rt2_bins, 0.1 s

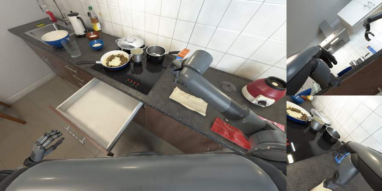R 545 -196 1090, 13 0 -99, 99 -1 13, 75, tips 17 1 123, 28 92 125, 6 93 124, -17 93 121. L 264 483 883, 78 -52 -34, -28 19 -94, 40, tips 17 -19 123, 26 -75 124, 6 -75 125, -15 -75 121. Base. Head -2 55. Camera 122 -2 1491, 57 -2 -82, -3 -100 0

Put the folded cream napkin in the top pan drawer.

0 128 128 128 128 128 128 56 128 128 128 128 128 128 128 128 128 128 128 128 128 128 128 128 128 128 149 128 128 128 128 128 128 128 128 128 128 128 128 128 128 128 128 128
